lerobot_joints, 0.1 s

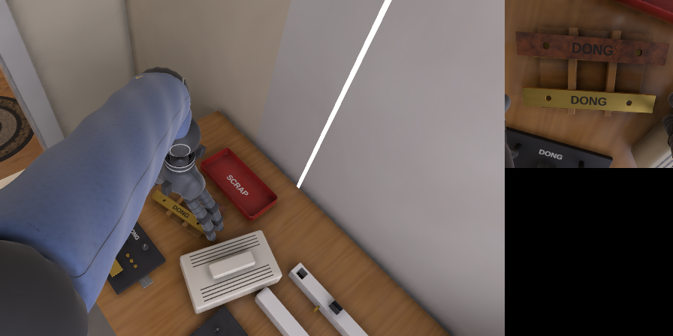R joints 117 23 -123 109 -61 16 -138, 723 -76 44, 0 0 -100, 65 -76 0, 152, tips 0 -102 171, 15 101 172, -15 101 172. Torso joints 459. Base. Camera 655 -484 784, 29 52 -80, 94 -29 15
{"j1.pos": 117.0, "j2.pos": 23.5, "j3.pos": -123.4, "j4.pos": 109.0, "j5.pos": -61.5, "j6.pos": 16.0, "j7.pos": -137.8, "grip.pos": 100, "thumb_x.pos": 0.0, "thumb_y.pos": -102.1, "thumb_z.pos": 170.8, "index_x.pos": 15.2, "index_y.pos": 100.9, "index_z.pos": 172.2, "middle_x.pos": -15.2, "middle_y.pos": 100.9, "middle_z.pos": 172.2, "t1.pos": 459.2, "forward.pos": 0.0, "left.pos": 0.0, "turn_left.pos": 0.0}

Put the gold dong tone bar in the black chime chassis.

{"j1.pos": 115.7, "j2.pos": 23.4, "j3.pos": -123.7, "j4.pos": 109.0, "j5.pos": -60.9, "j6.pos": 14.6, "j7.pos": -137.8, "grip.pos": 100, "thumb_x.pos": 0.0, "thumb_y.pos": -101.9, "thumb_z.pos": 170.5, "index_x.pos": 15.2, "index_y.pos": 100.7, "index_z.pos": 172.1, "middle_x.pos": -15.2, "middle_y.pos": 101.0, "middle_z.pos": 172.0, "t1.pos": 459.3, "forward.pos": 0.0, "left.pos": 0.1, "turn_left.pos": 0.0}
